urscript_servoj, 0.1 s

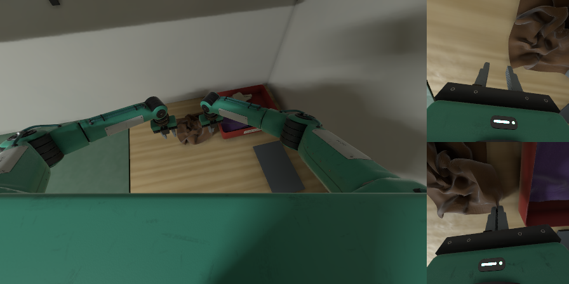R joints 56 5 -84 57 60 -74 34, 631 12 64, 0 1 -100, 34 -94 -1, 3. L joints 52 39 -79 88 62 -73 63, 577 221 93, 1 -5 -100, 24 -97 5, 37. Torso joints 822. Base. Head 0 60. Camera 123 1 816, 50 0 -87, 0 -100 0
servoj([0.9825, 0.0938, -1.4574, 1.0008, 1.0390, -1.2952, 0.6011]) # right
rq_move(249) # right
servoj([0.9060, 0.6857, -1.3787, 1.5327, 1.0874, -1.2739, 1.1015]) # left
rq_move(170) # left
set_torso([0.822])
set_base([0.000, 0.000, 0.0000])
set_head([-0.0009, 1.0463])

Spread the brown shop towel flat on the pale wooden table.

servoj([0.9850, 0.1403, -1.4482, 1.0698, 1.0357, -1.3177, 0.6415]) # right
rq_move(246) # right
set_base([0.000, 0.000, -0.0005])
set_head([0.0006, 1.0464])
